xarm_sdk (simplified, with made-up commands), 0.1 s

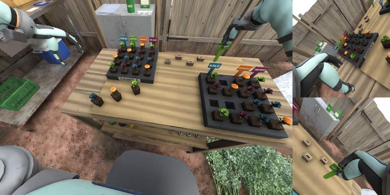R 667 -249 159, 4 -1 -100, 100 0 4, 0, tips 13 34 104, 17 44 105, 3 45 105. L 449 348 204, 0 0 -100, -97 26 0, 63, tips 13 -1 104, 18 -77 105, 3 -77 105. Base. Head 10 46. Camera 180 15 417, 52 12 -85, 17 -98 -4
right.set_servo_cartesian([667.2, -248.6, 159.5, 177.9, 0.5, 89.8])
right.set_gripper_position(0)
right.move_thumb(12.8, 33.9, 103.7)
right.move_index(17.4, 44.4, 104.6)
right.move_middle(3.1, 45.4, 104.7)
left.set_servo_cartesian([448.8, 348.0, 203.5, 179.8, 0.0, -104.9])
left.set_gripper_position(668)
left.move_thumb(13.2, -1.3, 104.0)
left.move_index(17.9, -77.4, 105.5)
left.move_middle(2.9, -77.0, 105.0)
base.move(0.0, 0.0, 0.0)
head.move(10.1, 45.7)

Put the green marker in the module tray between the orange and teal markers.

right.set_servo_cartesian([623.4, -269.6, 152.9, 178.1, 0.2, 89.8])
right.move_thumb(14.2, 48.4, 97.9)
right.move_index(17.0, 36.1, 101.0)
right.move_middle(3.4, 41.3, 102.7)
left.set_servo_cartesian([448.9, 348.1, 203.5, 179.8, 0.1, -104.9])
left.set_gripper_position(672)
left.move_thumb(13.2, -1.1, 104.0)
left.move_index(17.9, -77.6, 105.5)
left.move_middle(3.0, -77.2, 105.0)
base.move(0.1, -0.1, 0.0)
head.move(10.0, 45.6)
